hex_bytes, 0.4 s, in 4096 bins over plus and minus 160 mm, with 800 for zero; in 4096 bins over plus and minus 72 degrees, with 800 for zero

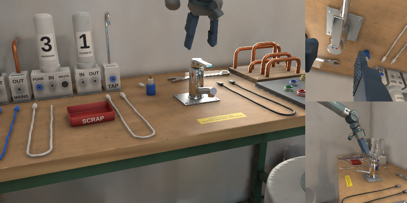R 110 156 916, -17 92 35, -95 -6 -30, 64. Camera 360, -1 35 94, 100 3 0

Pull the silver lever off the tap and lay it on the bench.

74370091C8457DB7DA49F
